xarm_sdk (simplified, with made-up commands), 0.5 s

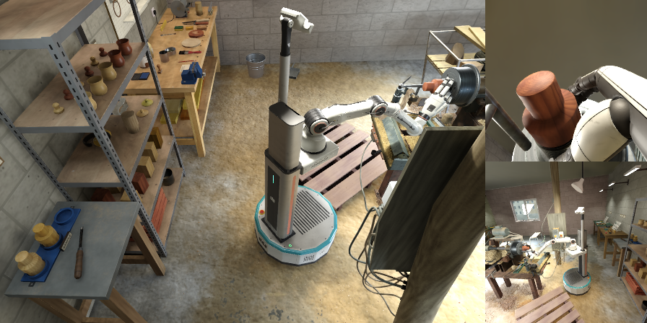R 911 -217 309, 93 21 30, -22 -31 92, 115, tips 21 -2 177, 34 135 178, 9 135 178, -14 57 94, -31 56 85. Base. Camera -958 -912 1387, 34 60 -72, 84 -55 -5
arm.set_servo_cartesian([910.6, -216.9, 309.5, 72.3, -13.9, 107.0])
arm.set_gripper_position(719)
arm.move_thumb(21.0, -1.9, 176.7)
arm.move_index(33.7, 134.9, 178.3)
arm.move_middle(8.9, 134.7, 178.1)
arm.move_ring(-13.8, 57.4, 93.8)
arm.move_little(-30.5, 55.6, 84.8)
base.move(0.0, 0.0, 0.0)

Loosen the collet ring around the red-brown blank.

arm.set_servo_cartesian([912.7, -216.1, 310.1, 72.5, -14.0, 106.5])
arm.set_gripper_position(688)
arm.move_thumb(21.0, 1.2, 176.7)
arm.move_index(33.7, 131.9, 178.3)
arm.move_middle(8.9, 130.7, 178.0)
arm.move_little(-30.4, 55.8, 84.2)
